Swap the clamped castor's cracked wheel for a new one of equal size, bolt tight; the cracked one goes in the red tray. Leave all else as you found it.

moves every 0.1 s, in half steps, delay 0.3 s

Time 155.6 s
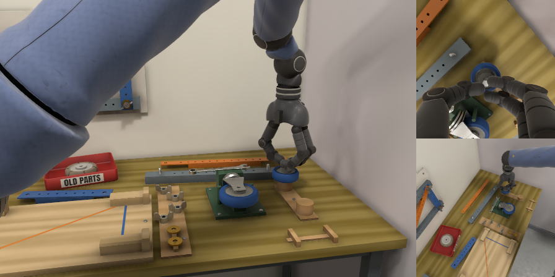C517 R548587474500600501576501434000t500487658i515512660m485507658e529450372

hold
R499494498
R499488498
R499478498
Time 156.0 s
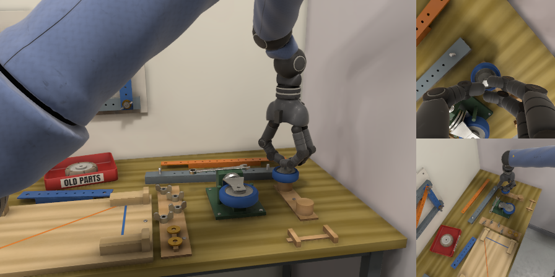C517 R548587474500600501576501435000t500487658i515512661m485507659e529450372

R499470498
R499464498
R499458498
R495462494498496499500
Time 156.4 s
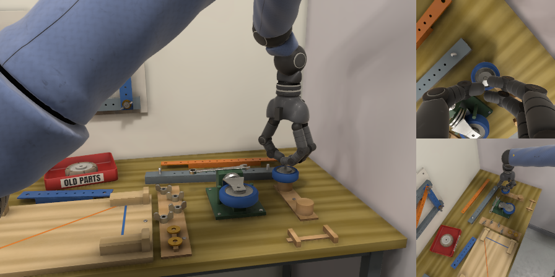C517 R548585474500600501576501434000t500487658i515512661m485507659e529449371

R489470488498490499500
R481480480500482500500
R471490470500470500500e500492479
R460494460500458500500e516504469
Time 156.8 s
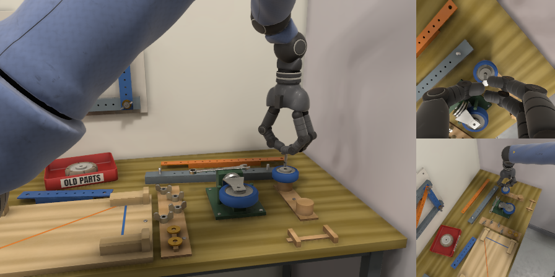C517 R547577473500600500577500436000t500487658i515512661m485507659e526445370

R451496454500450500500e518502462
R445498448500444500500e524508455
R442496444500440500500e513500458
R444496445499440502500e498488464
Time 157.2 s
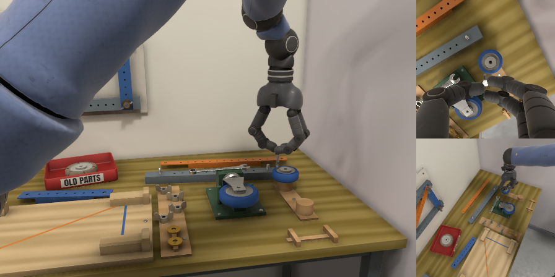C517 R541576467500600501590500457000t500487658i515512661m485507659e525443364

R445496448498442501500e509498465
R450498451498448501500e520512469
R460500460499458502500e512506474
R470498470499468502500e498496485
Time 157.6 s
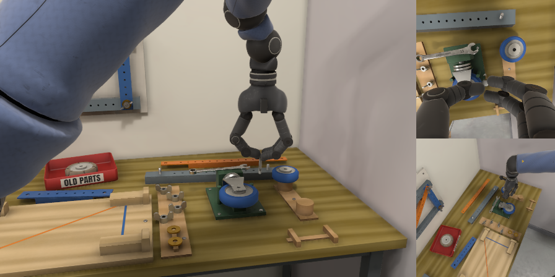C517 R529576456501600501600499500000t500487658i515512661m485507659e527440353

R474496475498474499500e495494490
R479496479500478500500e502500492
R484496483499484502500e513510491
R488500486499488502500e523522494
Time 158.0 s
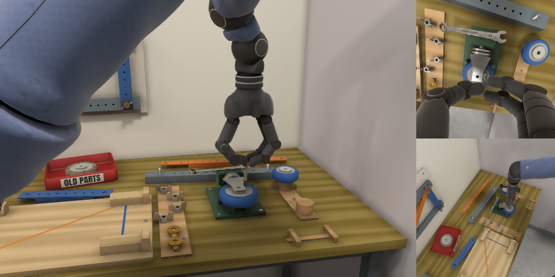C517 R521576448500600501595500530000t500487658i515512661m485507659e528440346

R490504491500492500500e526528497
R494504494500494500500e522524503
R497506497
hold
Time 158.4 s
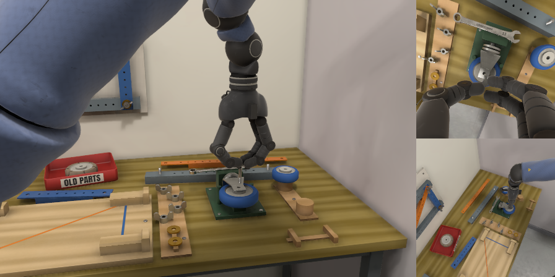C517 R518577445500600501591500541000t500487658i515512661m485507659e529441343

R497500497
hold
hold
Ri500495497
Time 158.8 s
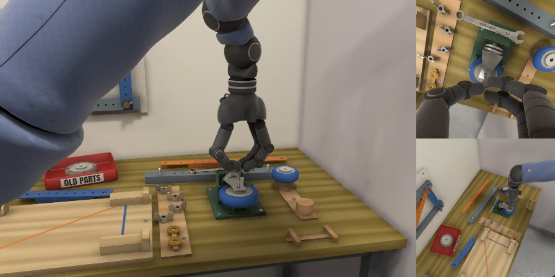C517 R517578445500600501591500542000t500487658i515512661m485507659e532444343

hold
hold
R501496498
hold
R501496498
